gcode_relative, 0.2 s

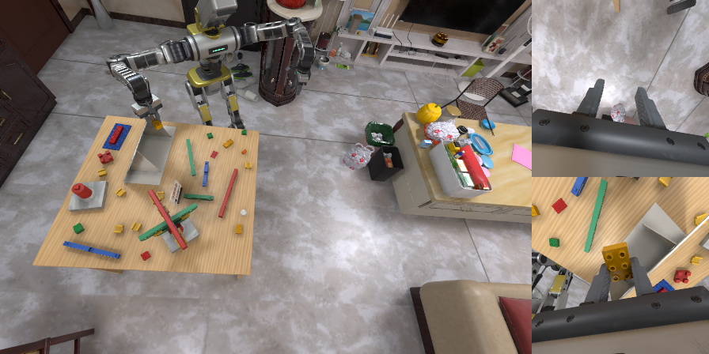R 404 -483 322, 7 0 -100, 30 -95 3, 31. L 520 280 328, 0 0 -100, -87 50 0, 47. Base. Camera 1235 -517 1174, -34 34 -88, 54 83 12

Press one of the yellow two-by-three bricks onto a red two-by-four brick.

T1 G91 G1 X-20.7 Y-41.7 Z2.7 A0.3 B-0.5 C-7.6 S0.0
